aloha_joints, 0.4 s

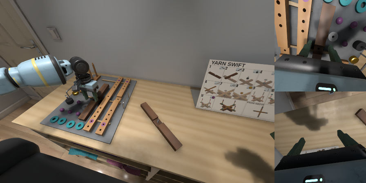R joints 116 77 -64 120 102 -111 44, 388 -389 230, 0 0 -100, -3 100 0, 110. L joints 120 61 -99 94 94 -89 -147, 503 383 75, -10 0 -99, 0 100 0, 56. Torso joints 399. Base. Head 14 43. Camera 197 19 488, 71 17 -68, 24 -97 0
[2.099, 1.059, -1.723, 1.649, 1.645, -1.546, -2.563, 0.51, 2.023, 1.342, -1.119, 2.091, 1.788, -1.942, 0.763, 1.00, 0.399, 0.000, 0.000, 0.000, 0.240, 0.748]

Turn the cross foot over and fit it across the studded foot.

[2.026, 1.057, -1.734, 1.641, 1.610, -1.480, -2.574, 0.51, 2.023, 1.342, -1.119, 2.091, 1.788, -1.942, 0.763, 1.00, 0.399, 0.000, 0.000, 0.000, 0.237, 0.746]
